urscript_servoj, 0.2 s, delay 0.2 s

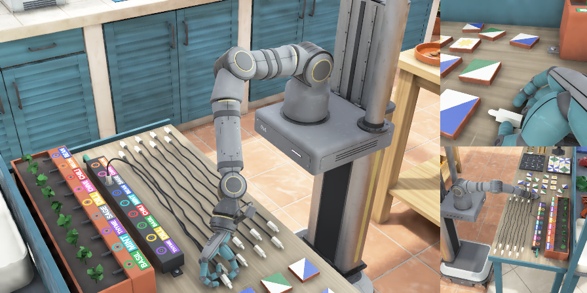R joints 4 74 45 84 24 -17 -12, 557 351 2, -2 70 -71, 100 -5 -8, 13, tips 14 21 91, 14 58 92, 6 37 63. Torso joints 574. Base. Camera 954 982 841, -44 -72 -54, -85 52 0
servoj([0.0663, 1.2917, 0.7841, 1.4692, 0.4259, -0.2890, -0.2041])
rq_move(213)
set_thumb([0.014, 0.021, 0.091])
set_index([0.014, 0.058, 0.092])
set_middle([0.006, 0.037, 0.063])
set_torso([0.574])
set_base([0.000, 0.000, 0.0000])

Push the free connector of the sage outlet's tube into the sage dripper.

servoj([0.0757, 1.3163, 0.8043, 1.4600, 0.4419, -0.2975, -0.2470])
rq_move(227)
set_thumb([0.014, 0.021, 0.090])
set_index([0.015, 0.049, 0.091])
set_middle([0.005, 0.037, 0.062])
set_base([0.000, 0.000, 0.0001])
